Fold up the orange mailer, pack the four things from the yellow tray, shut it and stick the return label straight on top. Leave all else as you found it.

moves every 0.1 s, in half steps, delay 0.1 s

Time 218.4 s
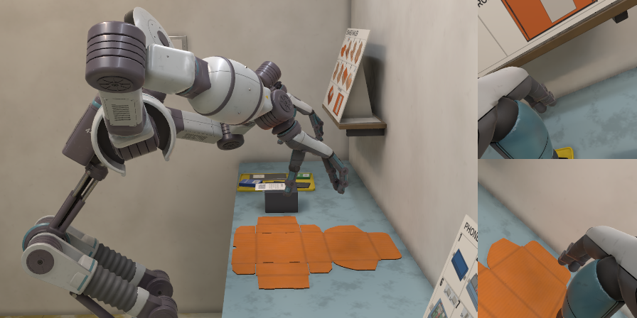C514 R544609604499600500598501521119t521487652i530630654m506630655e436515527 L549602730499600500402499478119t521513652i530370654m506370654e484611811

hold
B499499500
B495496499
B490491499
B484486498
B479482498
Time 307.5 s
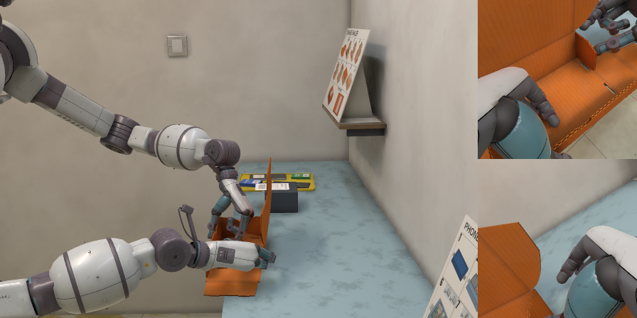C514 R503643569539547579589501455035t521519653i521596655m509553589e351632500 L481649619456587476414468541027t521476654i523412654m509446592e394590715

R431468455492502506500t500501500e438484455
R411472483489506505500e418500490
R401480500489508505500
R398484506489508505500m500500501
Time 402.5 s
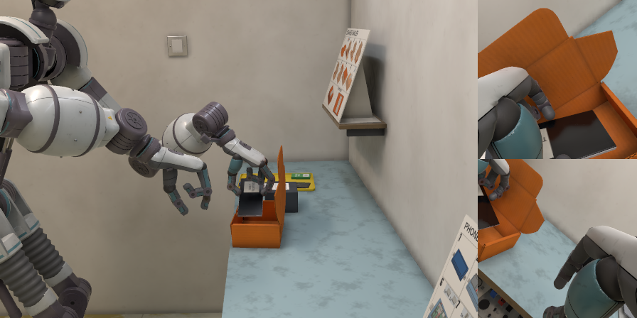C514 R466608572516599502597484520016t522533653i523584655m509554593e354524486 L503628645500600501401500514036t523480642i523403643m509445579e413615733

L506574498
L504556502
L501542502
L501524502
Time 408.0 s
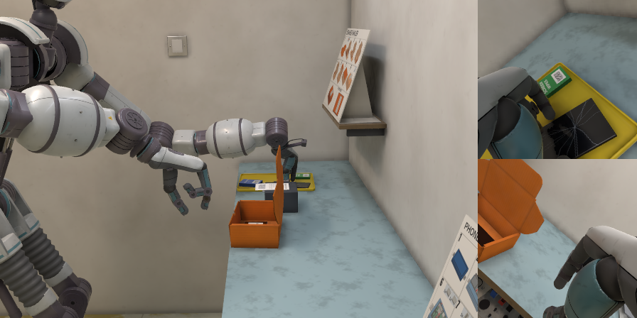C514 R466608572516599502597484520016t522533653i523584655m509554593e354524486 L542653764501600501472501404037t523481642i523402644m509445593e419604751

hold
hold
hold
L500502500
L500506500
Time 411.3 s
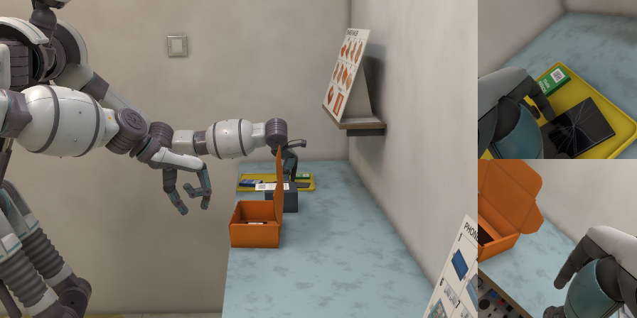C514 R466608572516599502597484520016t522533653i523584655m509554593e354524486 L542653764501600501472501404034t523479641i523404643m509444579e419605751

L500450500
L500434500498500501500
L500428500
L498428497
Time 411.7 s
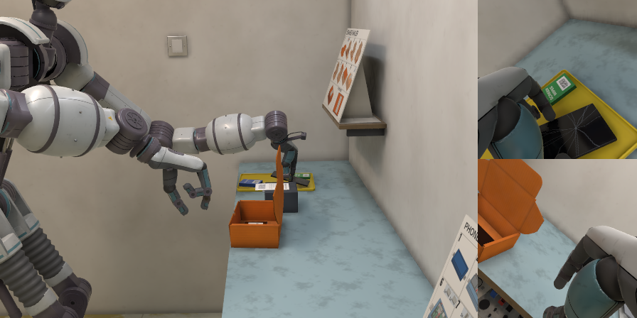C514 R466608572516599502597484520016t522533653i523584655m509554593e354524486 L542644764501600500472501404034t523479641i523405643m509444579e420603752

L490428485499506503500e506486515
L481428472499512503500e496492519
L464440450499522503500e479508519
L449460426498530501500e464524517
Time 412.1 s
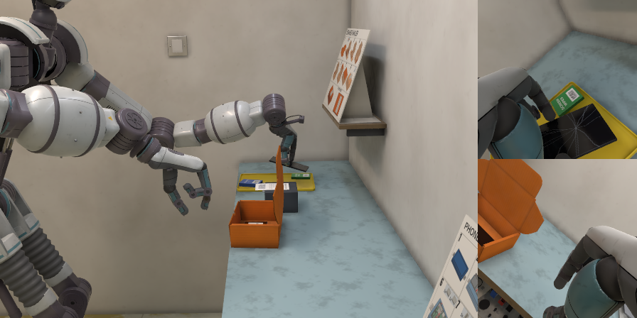C514 R466608572516599502597484520016t522533653i523584655m509554593e354524486 L540629761501600500468500405035t523479641i523405643m509444579e420601755

L440474412500536500500
L437482410500538500500
L435484408499540503500
L435484408499540503500
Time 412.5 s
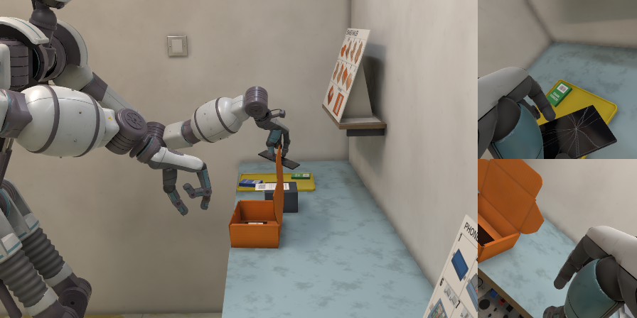C514 R466608572516599502597484520016t522533653i523584655m509554593e354524486 L528622744502600500447501415035t523479641i523405643m509444579e412607759

L438482409498540501500e466518511
L437486407498540501500e469514511
L440484408498540501500
L442486404499540503500
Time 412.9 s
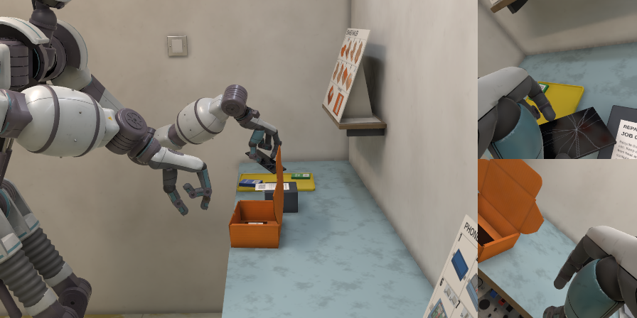C514 R466608572516599502597484520016t522533653i523584655m509554593e354524486 L515618726501600501425501433035t523479641i523405643m509444579e404611761

L451488400499542503500
L461494393498544501500
L475496391498546501500e508504487
L481500390498548501500e516500484
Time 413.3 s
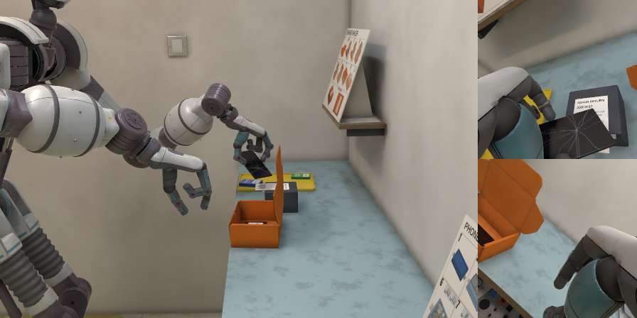C514 R466608572516599502597484520016t522533653i523584655m509554593e354524486 L505616706501600501409501458035t523479641i523405643m509444579e401613760

L485500389498548501500e519498478
L486500386497546502500e520500469
L490502386498540501500e525500462
L493506386497534499500e528502452
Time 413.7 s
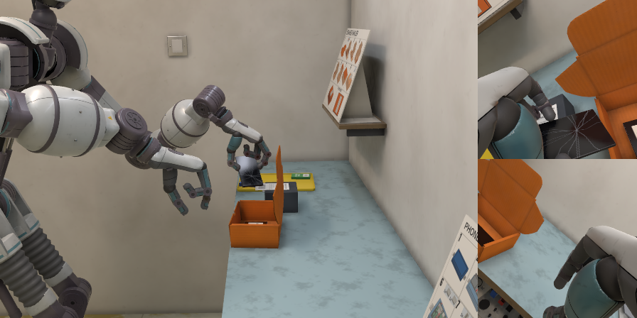C514 R466608572516599502597484520016t522533653i523584655m509554593e354524486 L501616683500600501401500490035t523479641i523405643m509444579e405613755

L499510385497524499500e528506442
L503514387497516499500e529506432
L506522392498510501500e524506428
L509538402500508500500e514508435
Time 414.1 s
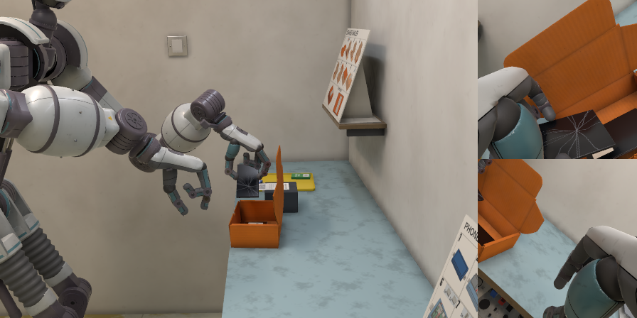C514 R466608572516599502597484520016t522533653i523584655m509554593e354524486 L501618660500600500400500508035t523479641i523405643m509444579e411614744

L512566432e495516457
L515590461499502498500e480522482
L514592488t499493499i501507498m500500499
L511578498
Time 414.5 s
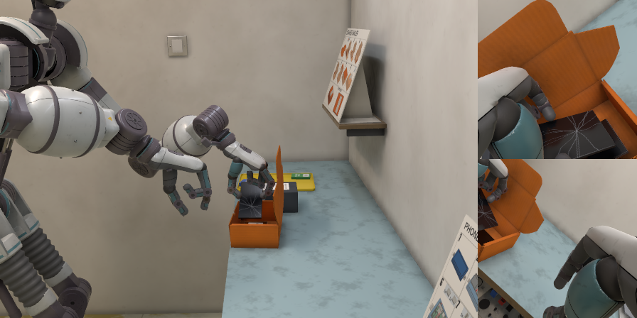C514 R466608572516599502597484520016t522533653i523584655m509554593e355524486 L503630645500600501401500512035t523479641i523405643m509444579e412616734

L506558501
L500544500
L500524500
hold
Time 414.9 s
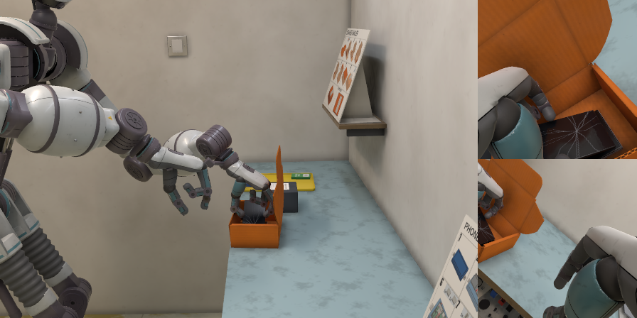C514 R466608572516599502597484520016t522533653i523584655m509554593e354524486 L504643645500600500401500512035t522479641i523405643m509444578e408619734

L501502502
hold
hold
Lt500495499i500505499
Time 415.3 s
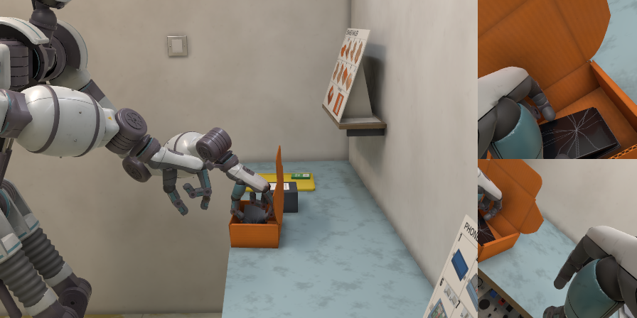C514 R466608572516599502597484520016t522533653i523584655m509554593e354524486 L504644645500600500401500512035t522480641i523405643m509444578e407619734

Lt500498500i500502500
Lt500500501i500500501
Lt500501502i500499502
Lt500500501i500498502
Lt499501502i499498503
L500496500
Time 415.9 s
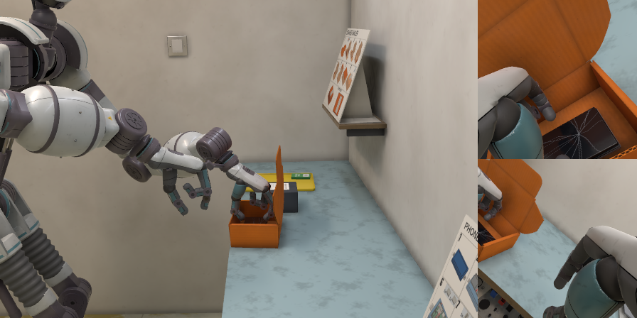C514 R466608572516599502597484520016t522533653i523584655m509554593e354524486 L504644645500600500401500512036t522480643i523404645m509444578e407619734

L497462502i500500501
L492426510499502498500t499501501e520484511
L488416535499504498500t500502502m500501504e516478535
L483436564500506500500t501502501i500499500m500501507
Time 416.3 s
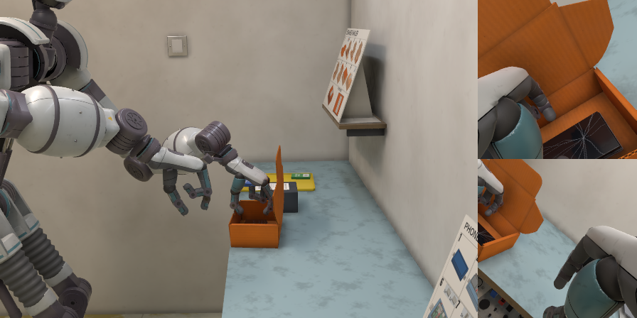C514 R466608572516599502597484520016t522533653i523584655m509554593e354524486 L503637645501600500401501512037t521481645i523403647m509444578e409618734

L483456589499508503500m500500507
L481466597499510503500i499498500m500500508
L483472599499508503500m500500507
L482476592501508502500m500501505
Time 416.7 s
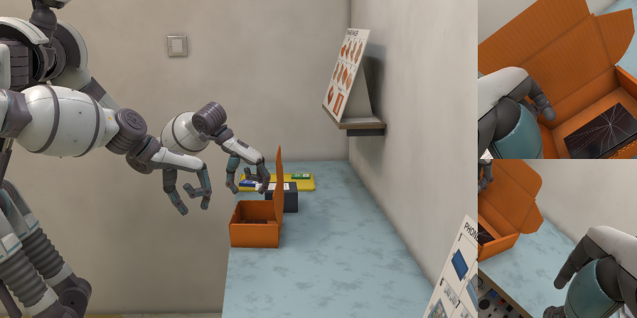C514 R466608572516599502597484520016t522533653i523584655m509554593e354524486 L500626661501600499402501518039t522483646i522402647m509445587e407615748

L490484560m500500503
L495492525
L499500503m500500501
hold
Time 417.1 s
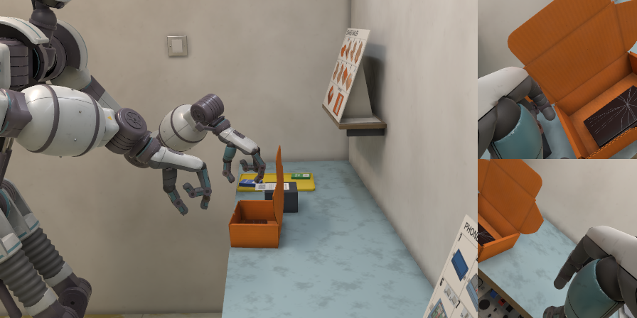C514 R466608572516599502597483520016t522533653i523584655m509554593e354524486 L498622674500600499402500521039t522483646i522401647m509445592e403613759

hold
L500500500
Lt500501500i500498501m500500501
Lt500507504i501491505m499499514
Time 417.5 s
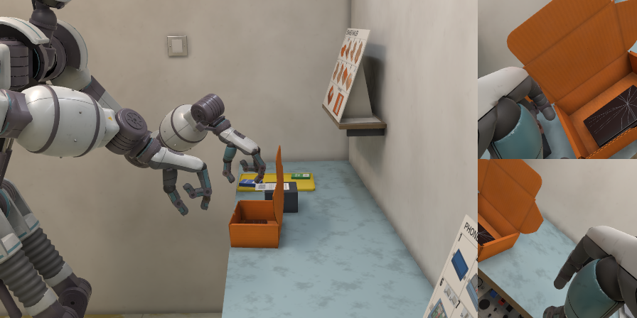C514 R466608572516599502597484520016t522533653i523584655m509554593e354524486 L498622673500600500402500521039t522483646i522401647m509446593e403613759

Lt500517507i504481508m498487538
Lt500522507i505479506m497452555
Lt500521503i506484502m498429543
Lt501512500i505493500m499441519
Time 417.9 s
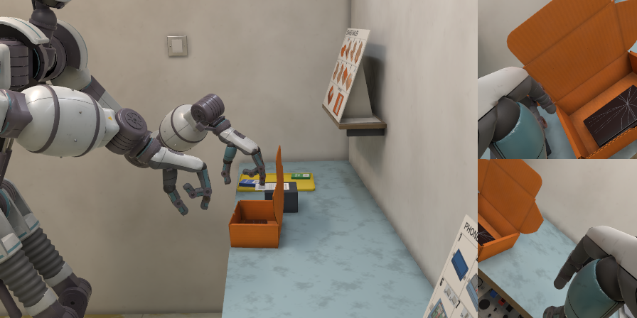C514 R466608572516599502597484520016t522533653i523584655m509554593e354524486 L498622673500600500402500521075t522500653i525380655m506430635e403613759

Lt499507499i503495499m500472503
Lt499503499m500490499
hold
hold
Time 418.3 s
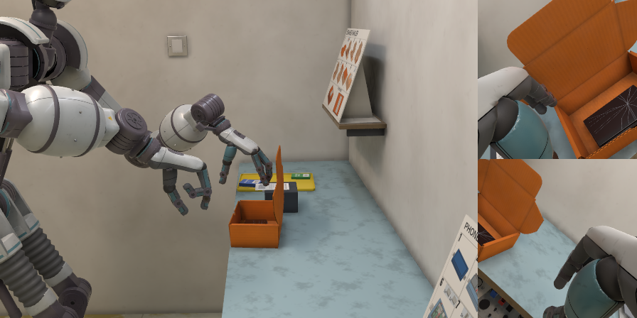C514 R466608572516599502597484520016t522533653i523584655m509554593e354524486 L498622673500600500402500521119t522513652i530371654m505372655e403613759

hold
L510502539500526500500t500493501i500502501m500503500
L520502579500554500500t500489501i500506501m500506500
L526498606500566500500t499487501i500509501m500509500
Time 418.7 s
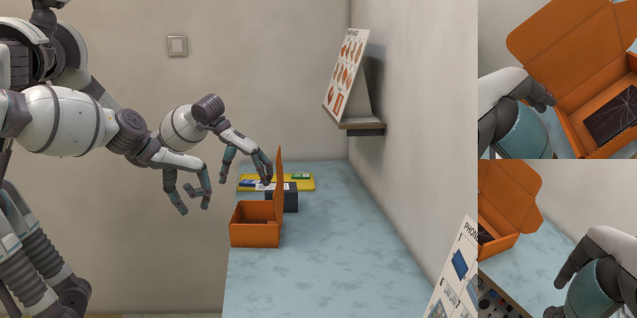C514 R466608572516599502597484520016t522533653i523584655m509554593e354524486 L498622675500600500404500527119t522512652i530371654m505370654e403612762

L523498605498566501500t499489500i500509500m500510500
L521502606498566501500t500490500i500509499m500511500
L519506606497564499500i500510500m500511500
L513512608497558499500t500493500i500510500m500511500
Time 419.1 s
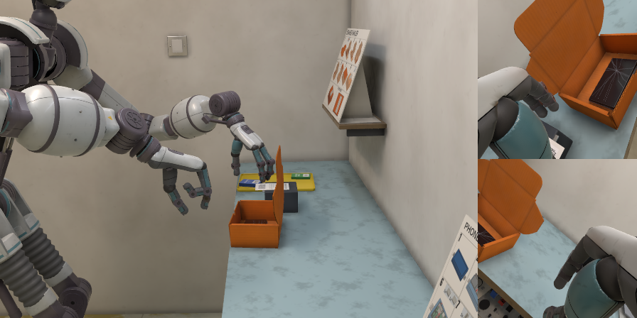C514 R466608572516599502597484520016t522533653i523584655m509554593e354524486 L503623697500600501427499568092t521496653i530384655m505383654e401599782

L506522609498552501500t500494500i500506500m500510500
L500526611498548501500i500505500m500505500
L498530610498546501500t500499500i500501500m501500500
L496532609498546501500t500493500i500505500m500501500
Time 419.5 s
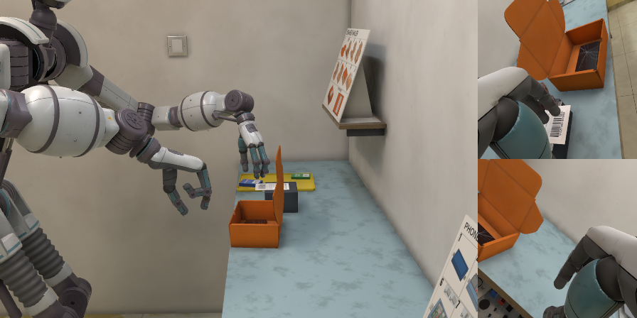C514 R466608572516599502597484520016t522533653i523584655m509554593e354524486 L504626718501600500458500591074t522489653i530394655m505395654e398590792

L497532606501544502500t500499500i500502500m500502500
L497532606501544502500t500496500i500503500
L495532607501544502500t500502500i500499500
L495532607501546502500t500502500i500499500
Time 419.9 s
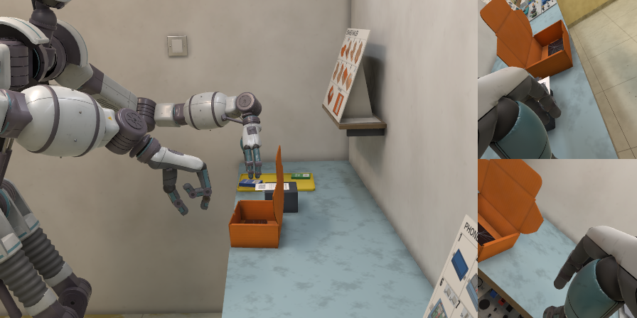C514 R466608572516599502597484520016t522533653i523584655m509554593e354524486 L504633740501600499488501599068t522485653i530397655m506396654e399586795

L495532607503546501500i500499500
L497532606503546501500
L497530599503542501500
L498518564503526501500
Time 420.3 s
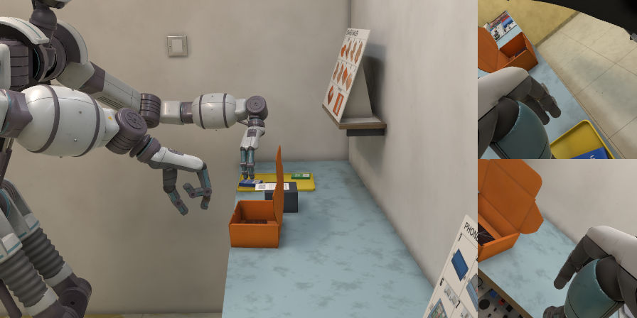C514 R466608572516599502597484520016t522533653i523584655m509554593e354524486 L503639762501600499521501598070t521487653i530396655m506396654e403582795

L498506526504510502500
hold
hold
hold
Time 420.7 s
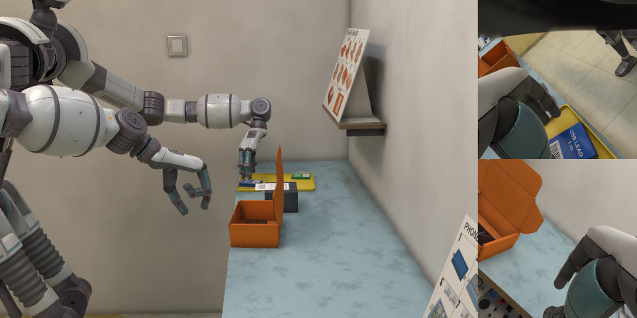C514 R466608572516599502597484520016t522533653i523584655m509554593e354524486 L502641770500600499532501595070t521487653i530396655m506397654e407580794

L500502500500500500500
L502512503
L506532508500502500500
L506542508
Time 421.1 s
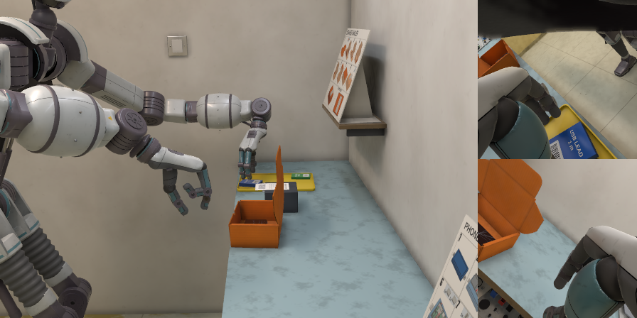C514 R466608572516599502597484520016t522533653i523584655m509554593e354524486 L503642770500600500532500595070t521487653i530396655m506397654e407580794

L503536505
L501526502
L500520500
L499514498
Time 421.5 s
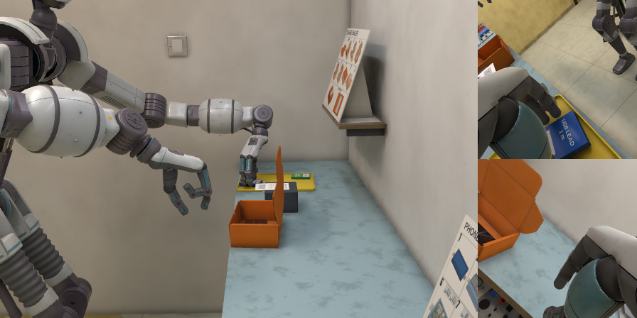C514 R466608572516599502597484520016t522533653i523584655m509554593e354524486 L503649772500600500533500594070t521487653i530396655m506397654e409582791

hold
hold
hold
Lt500498500i500502500m500502500
L500504500t500494500i500505500m500505500
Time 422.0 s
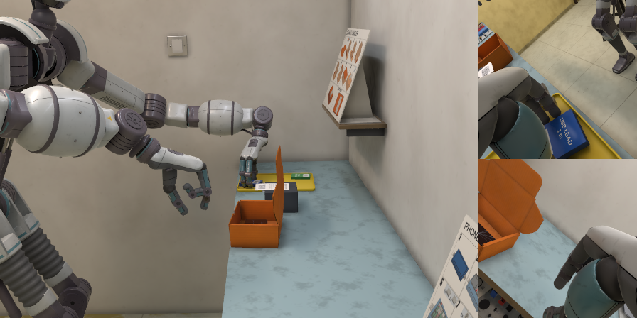C514 R466608572516599502597484520016t522533653i523584655m509554593e354524486 L503651771500600500533500594070t521488653i530397655m506397654e409582791

L500502500
Li500505500m500505500
Lt500496500i500505500m500505500
Lt500496500i500505500m500505500
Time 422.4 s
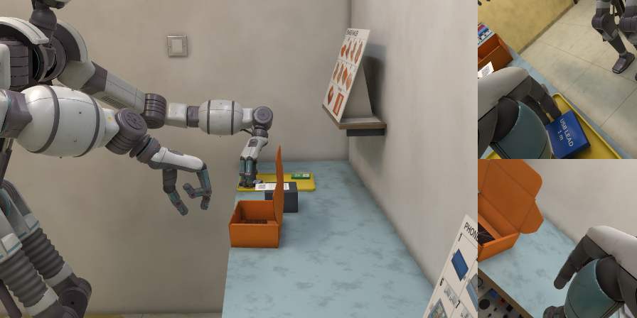C514 R466608572516599502597484520016t522533653i523584655m509554593e354524486 L503650771500600500533500594061t522483653i530401655m506403654e409582791

Lt500496500i500505500m500505500
L501500502t500496500i500505500m500505500
Lt500501500i500505500m500499500
Lt500499500i500501500m500501500
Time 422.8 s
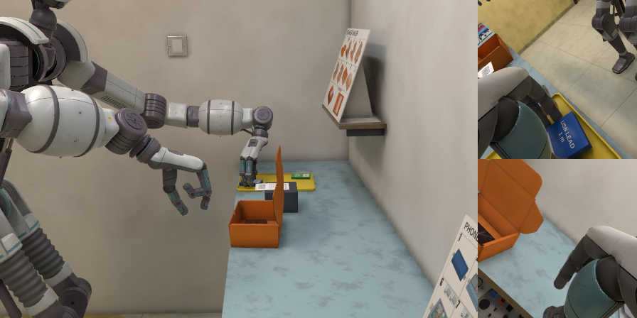C514 R466608572516599502597484520016t522533653i523584655m509554593e354524486 L503650771500600500533500594055t522482653i530406655m506407655e409582791

L498502501t500494500i500502500
Lt500492499m500503499
Li500503499
L500500500i500504499m500503499
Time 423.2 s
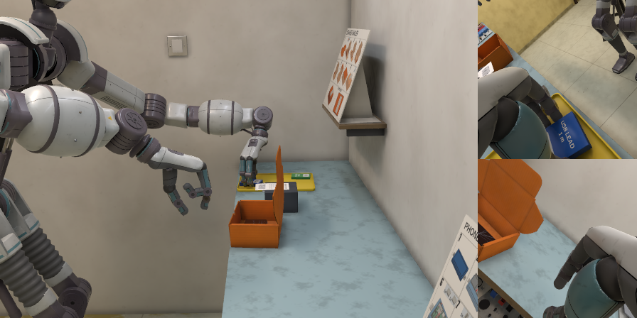C514 R466608572516599502597484520016t522533653i523584655m509554593e354524486 L503650772500600500533500594054t521481653i530406655m506407654e409582791

L500490500
L500474500
L500452500
L501438497499500503500
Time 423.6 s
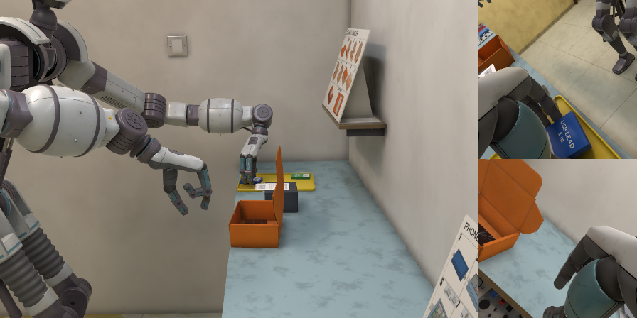C514 R466608572516599502597484520016t522533653i523584655m509554593e354524486 L503647772500600500533500594054t521481653i530406654m506407654e408582792

L501430487499498503500
L501432473501496502500
L502446443500490500500
L503462416498486501500
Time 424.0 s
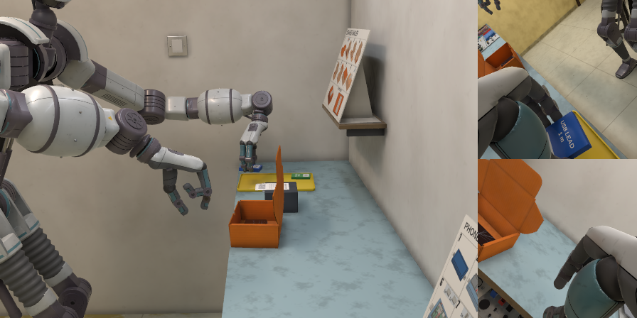C514 R466608572516599502597484520016t522533653i523584655m509554593e354524486 L503633768499600501531500595054t521481653i530406654m506407654e408579794

L504478398498484501500e498516489
L506482395500484500500e501516487
L505482393498484501500
L504484391497484499500
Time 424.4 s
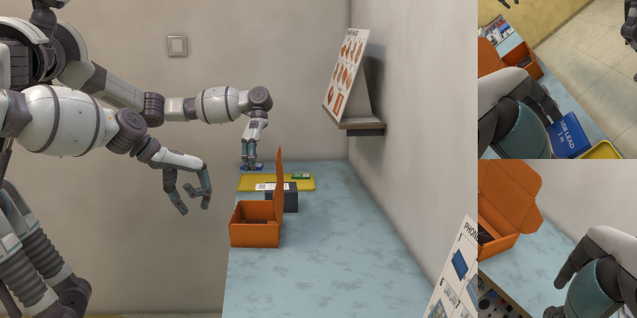C514 R466608572516599502597484520016t522533653i523584655m509554593e354524486 L504628747499600501520499598054t521481653i530406654m506407654e407581792

L505484393497482499500
L503484394499482498500
L503484394499482498500
L503484394497484499500
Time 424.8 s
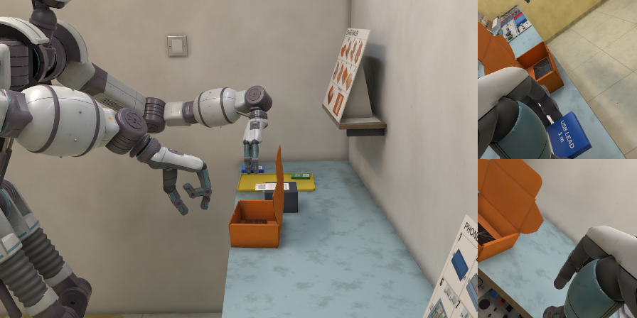C514 R466608572516599502597484520016t522533653i523584655m509554593e354524486 L505625725499600501507499600054t521481653i530406654m506407654e409586787

L502486392498482501500
L500488393500480500500
L495490392499478498500e511518471
L490494393499476498500
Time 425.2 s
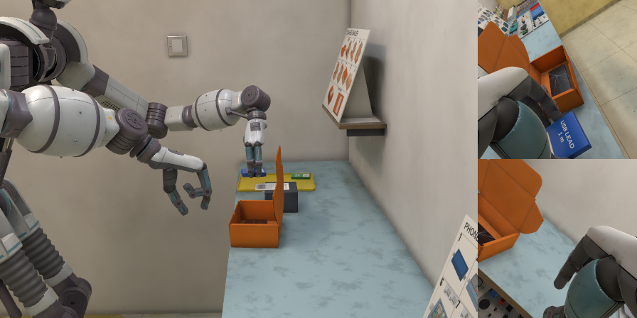C514 R466608572516599502597484520016t522533653i523584655m509554593e354524486 L505622703498600501494499600054t521481653i530406654m506407654e413590780

L486498394499474498500
L486500394497474499500
L487502392499478498500
L490504393499482498500
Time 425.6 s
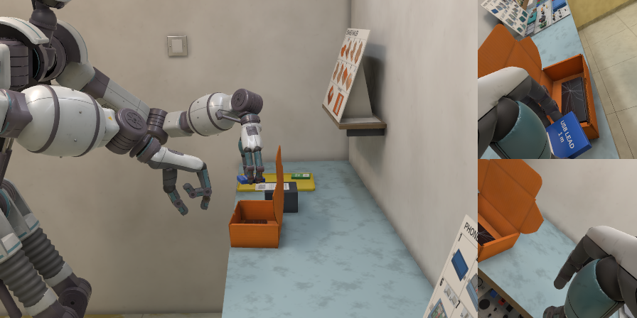C514 R466608572516599502597484520016t522533653i523584655m509554593e354524486 L502622681498600500476499597054t521481653i530406654m506407654e414595773

L495508392499486498500
L499512395499490498500
L503516394499494498500
L505524400
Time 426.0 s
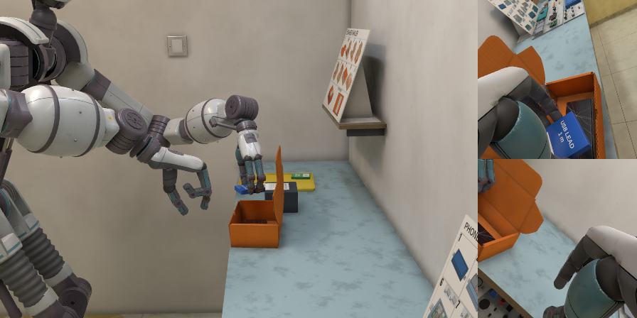C514 R466608572516599502597484520016t522533653i523584655m509554593e354524486 L501624659499600500467499594054t521481653i530406654m506407654e419600760

L512550424500498500500
L517574454
L516584482
L511572495
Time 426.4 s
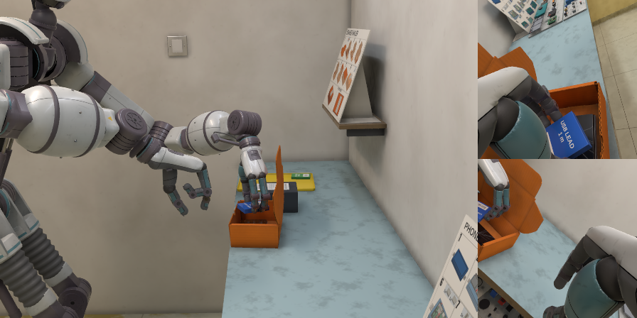C514 R466608572516599502597484520016t522533653i523584655m509554593e355524486 L504635645498600500465499594054t521481653i530406654m506407654e422603748

L507556503
L501542502
L500522500t501493500
hold
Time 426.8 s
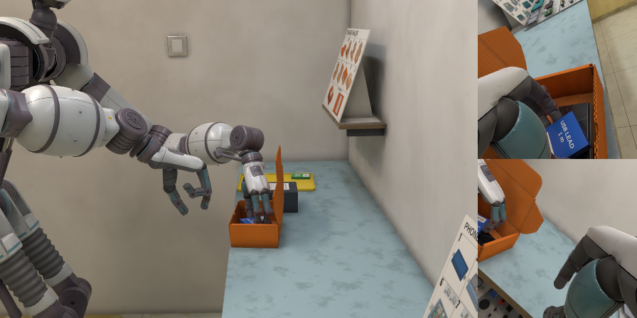C514 R466608572516599502597484520016t522533653i523584655m509554593e354524486 L505646645498600500465499594054t521481653i530406654m506407654e419607745

hold
hold
Lt500495500i500503500
Lt500498500i500501500m500501500
Lt500501500i500499500m500499500
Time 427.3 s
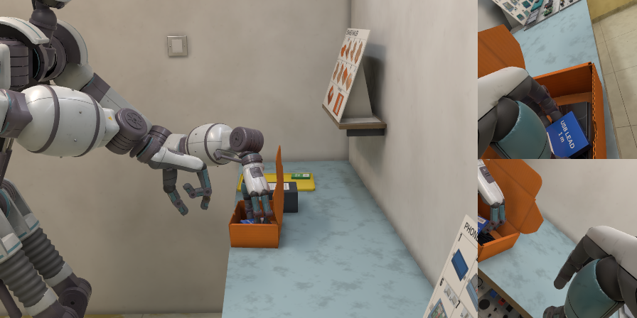C514 R466608572516599502597484520016t522533653i523584655m509554593e354524486 L505646645499600500465500594054t522481653i530406654m506407654e419607745

hold
Lt500501500i500499500m500499500
Lt500501500i500499500m500499500
Lt500503500i500497500m500497500
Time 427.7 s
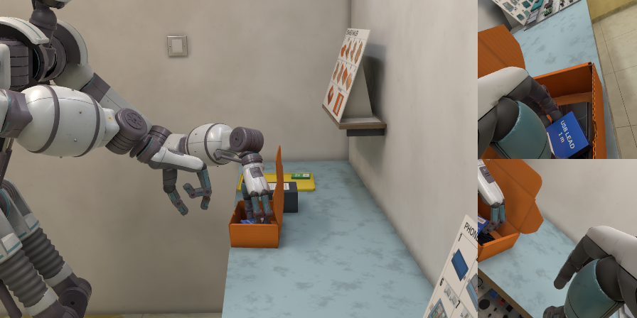C514 R466608572516599502597484520016t522533653i523584655m509554593e354524486 L505646645499600500465500594057t522483653i530405654m506406654e419607745

Lt500506500i500493500m500492500
Lt500508500i500490500m500489500
Lt500510500i500489500m500488500
Lt500509500i500490500m500490500
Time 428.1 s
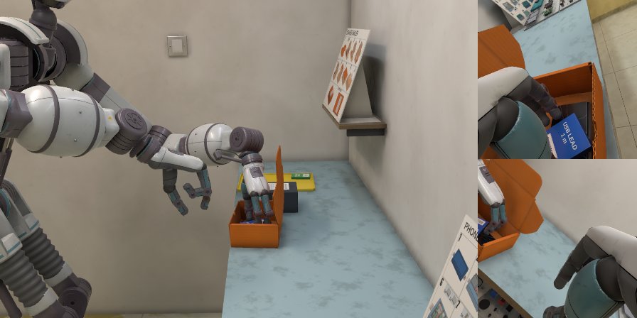C514 R466608572516599502597484520016t522533653i523584655m509554593e354524486 L505646645499600500465500594070t521488654i530398655m506398654e419607745

Lt500505500
hold
hold
L500494500
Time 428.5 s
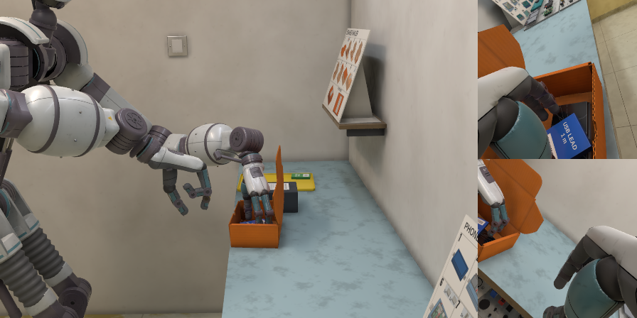C514 R466608572516599502597484520016t522533653i523584655m509554593e354524486 L505646645499600500465500594088t521496654i530388655m505388654e419607745

L497456502
L495416511
L491406537499498498500
L489426570500496500500
